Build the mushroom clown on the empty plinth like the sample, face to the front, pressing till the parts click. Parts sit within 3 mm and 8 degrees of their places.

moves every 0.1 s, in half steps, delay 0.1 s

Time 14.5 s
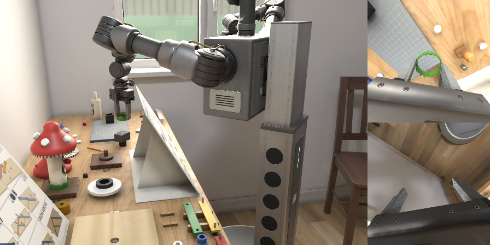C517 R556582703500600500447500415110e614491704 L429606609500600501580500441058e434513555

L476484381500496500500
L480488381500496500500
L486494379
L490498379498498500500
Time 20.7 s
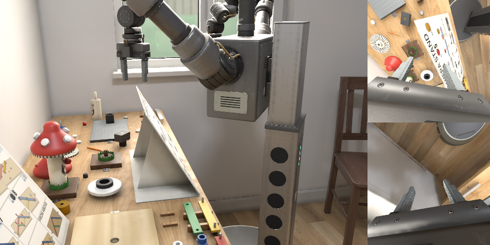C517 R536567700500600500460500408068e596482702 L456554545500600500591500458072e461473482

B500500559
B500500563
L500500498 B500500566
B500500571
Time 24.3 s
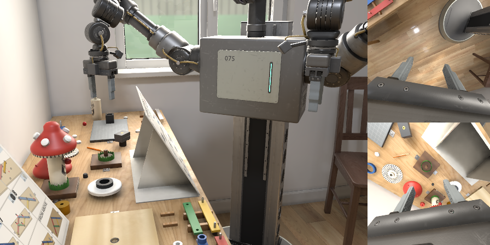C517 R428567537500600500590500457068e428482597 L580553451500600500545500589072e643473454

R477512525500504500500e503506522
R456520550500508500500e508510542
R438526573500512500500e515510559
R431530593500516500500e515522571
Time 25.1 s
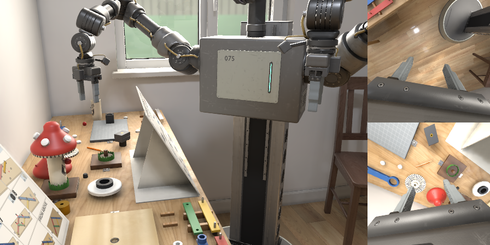C517 R408576563501600499582499443068e433486617 L580553451500600500545500589072e643473454

R444518617502522500500e528510549
R448518620502524502500e528506541
R452516624502524502500
R458512626502524502500
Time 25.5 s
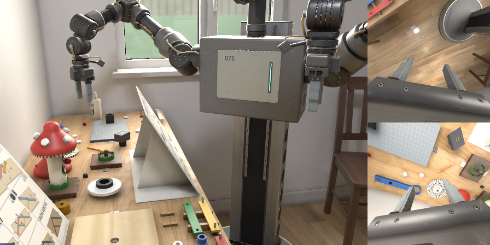C517 R395581592501600500570499428068e439489628 L580553451500600500545500589072e643473454

R460508626502524502500
R464508626500524500500
R468506629500522500500
R474504629502522502500
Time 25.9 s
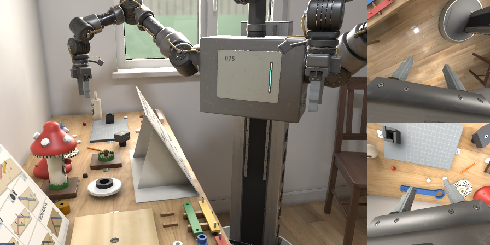C517 R387583619501600499556499417068e443491634 L580553451500600500545500589072e643473454

R478504631502522502500
R482502631502522500500
R484502629502520500500
R488502632502518502500
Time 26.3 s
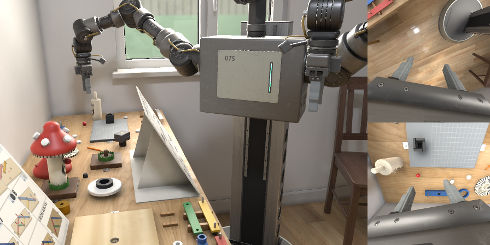C517 R382584647501600499542499409068e443495636 L580553451500600500545500589072e643473454

R494504630502518502500
R499506614502514500500
R501510596502512500500
R501512562
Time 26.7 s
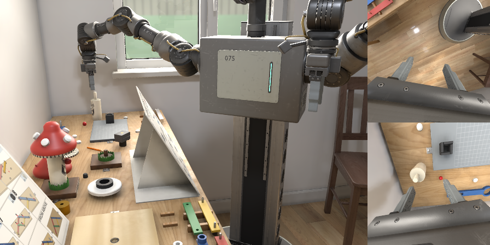C517 R382585673501600500532499405068e437504636 L580553451500600500545500589072e643473454

R500512534502504502500
R499508514
R500502504500502500500
R500500500
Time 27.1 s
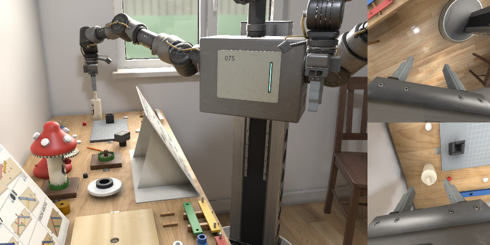C517 R382588680500600500529500404068e434510637 L580553451500600500545500589072e643473454

hold
hold
hold
R502512500
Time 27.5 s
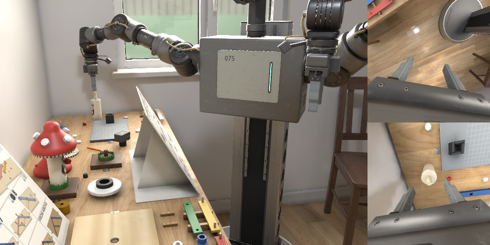C517 R382588680500600500528500404068e434511636 L580553451500600500545500589072e643473454

R502528500
R500552498
R500568500
R500566500
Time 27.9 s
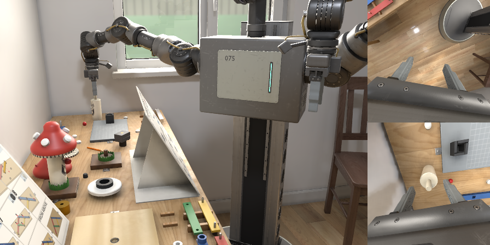C517 R382596680500600500528500404068e434514638 L580553451500600500545500589072e643473454

R500554500
R502536500
R502522500
hold
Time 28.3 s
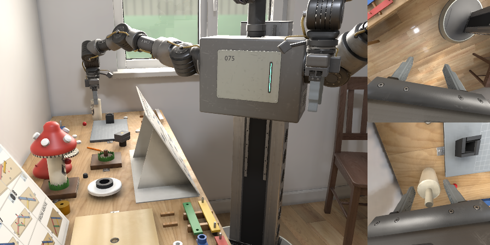C517 R382606680500600500528500404068e434521640 L580553451500600500545500589072e643473454

R500504500
R500500500
R500500500500500500460
R500498500500500500460
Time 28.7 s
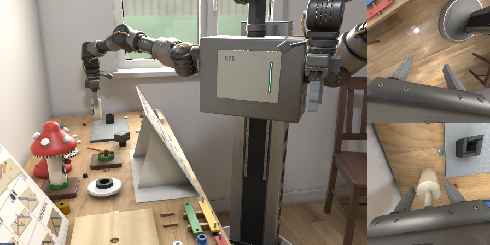C517 R382608680500600500528500404068e434522640 L580553451500600500545500589072e643473454

R500498500500500500460
R500500500500500500460
R500500500500500500460
R500500500500500500490
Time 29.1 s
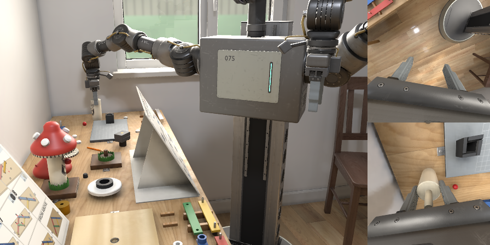C517 R382607680500600500528500404049e433522640 L580553451500600500545500589072e643473454

R500500500500500500490
R500500500500500500490
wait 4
R500484500500498500500
R500468496500494500500
R503458480500480500500
R506452454500464500500
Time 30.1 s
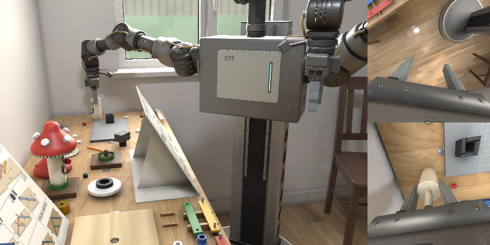C517 R382604680500600500530500405049e434520640 L580553451500600500545500589072e643473454

R512454422500442500500
R515460395500424500500e540408494
R520468381498416500500e537414486
R522476377498410500500
